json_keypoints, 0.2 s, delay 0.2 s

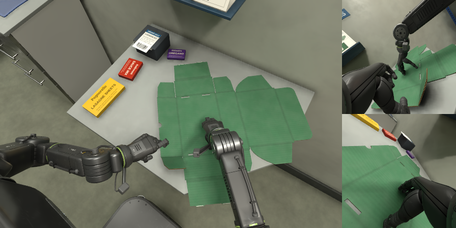R 536 -46 14, 1 0 -100, 68 73 1, 73, tips 14 -2 105, 18 84 106, 3 85 105, -10 83 102, -23 83 88. L 375 38 91, 35 -13 -93, -87 31 -37, 30, tips 13 -10 91, 13 -68 91, 5 -37 63, -8 -34 56, -18 -33 50. Base. Camera 267 -164 751, 32 34 -89, 61 -79 -8
{"right": {"points": [535.6, -46.6, 134.1, 504.7, -80.4, 13.8, 568.2, -11.9, 14.4], "thumb": [14.0, -2.0, 105.3], "index": [17.6, 83.6, 105.7], "middle": [2.6, 84.6, 104.7], "ring": [-10.5, 83.2, 102.3], "little": [-23.1, 83.0, 88.4]}, "left": {"points": [333.4, 53.5, 202.4, 353.5, 45.6, 81.7, 397.1, 29.9, 100.4], "thumb": [12.8, -10.1, 90.7], "index": [13.2, -68.3, 91.3], "middle": [5.4, -36.8, 62.8], "ring": [-8.3, -33.9, 55.7], "little": [-18.0, -32.8, 50.4]}, "base": [0.0, 0.0, 0.000]}

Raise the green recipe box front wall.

{"right": {"points": [518.1, -60.0, 123.4, 494.5, -101.3, 3.1, 543.1, -17.7, 3.7], "thumb": [11.9, -6.4, 104.0], "index": [17.6, 83.4, 105.7], "middle": [3.5, 82.6, 105.4], "ring": [-10.5, 83.4, 102.3], "little": [-23.0, 82.5, 88.7]}, "left": {"points": [334.0, 52.8, 202.1, 354.0, 45.0, 81.4, 397.5, 29.3, 100.0], "thumb": [12.3, -10.0, 90.6], "index": [13.1, -68.4, 90.5], "middle": [5.4, -36.8, 63.1], "ring": [-8.6, -34.0, 56.1], "little": [-17.9, -32.9, 50.8]}, "base": [0.1, 0.0, 0.000]}
